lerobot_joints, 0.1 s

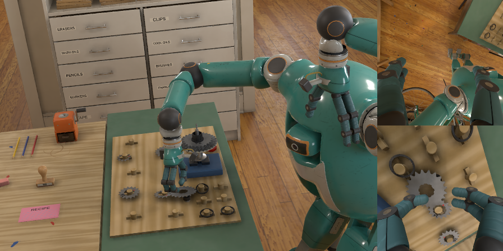R joints 75 69 -57 109 86 -76 13, 477 -202 51, 6 20 -98, 73 66 17, 40, tips 0 -29 130, 12 28 130, -12 28 131. L joints 28 137 28 96 -36 112 -56, 302 320 470, 0 0 -100, 0 -100 0, 126, tips 0 75 145, 12 -74 147, -12 -74 147. Torso joints 437. Base. Camera 1024 1226 1092, -34 -81 -47, -90 42 -7
{"right_j1.pos": 74.7, "right_j2.pos": 69.2, "right_j3.pos": -57.4, "right_j4.pos": 109.5, "right_j5.pos": 85.7, "right_j6.pos": -76.5, "right_j7.pos": 13.1, "right_grip.pos": 32, "right_thumb_x.pos": 0.0, "right_thumb_y.pos": -29.3, "right_thumb_z.pos": 129.6, "right_index_x.pos": 11.5, "right_index_y.pos": 28.1, "right_index_z.pos": 130.4, "right_middle_x.pos": -11.5, "right_middle_y.pos": 28.0, "right_middle_z.pos": 130.6, "left_j1.pos": 28.1, "left_j2.pos": 137.0, "left_j3.pos": 27.6, "left_j4.pos": 95.9, "left_j5.pos": -35.6, "left_j6.pos": 111.6, "left_j7.pos": -56.2, "left_grip.pos": 100, "left_thumb_x.pos": 0.0, "left_thumb_y.pos": 75.1, "left_thumb_z.pos": 145.4, "left_index_x.pos": 11.5, "left_index_y.pos": -74.1, "left_index_z.pos": 146.5, "left_middle_x.pos": -11.5, "left_middle_y.pos": -74.1, "left_middle_z.pos": 146.5, "t1.pos": 437.1, "forward.pos": 0.0, "left.pos": 0.0, "turn_left.pos": 0.0}

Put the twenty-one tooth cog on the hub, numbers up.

{"right_j1.pos": 73.2, "right_j2.pos": 69.6, "right_j3.pos": -57.4, "right_j4.pos": 110.8, "right_j5.pos": 83.6, "right_j6.pos": -74.2, "right_j7.pos": 14.1, "right_grip.pos": 32, "right_thumb_x.pos": 0.0, "right_thumb_y.pos": -29.2, "right_thumb_z.pos": 129.0, "right_index_x.pos": 11.5, "right_index_y.pos": 28.8, "right_index_z.pos": 130.7, "right_middle_x.pos": -11.5, "right_middle_y.pos": 28.7, "right_middle_z.pos": 130.3, "left_j1.pos": 28.1, "left_j2.pos": 137.0, "left_j3.pos": 27.6, "left_j4.pos": 95.9, "left_j5.pos": -35.6, "left_j6.pos": 111.6, "left_j7.pos": -56.2, "left_grip.pos": 100, "left_thumb_x.pos": 0.0, "left_thumb_y.pos": 75.1, "left_thumb_z.pos": 145.4, "left_index_x.pos": 11.5, "left_index_y.pos": -74.1, "left_index_z.pos": 146.5, "left_middle_x.pos": -11.5, "left_middle_y.pos": -74.1, "left_middle_z.pos": 146.5, "t1.pos": 437.1, "forward.pos": -0.1, "left.pos": -0.2, "turn_left.pos": 0.0}
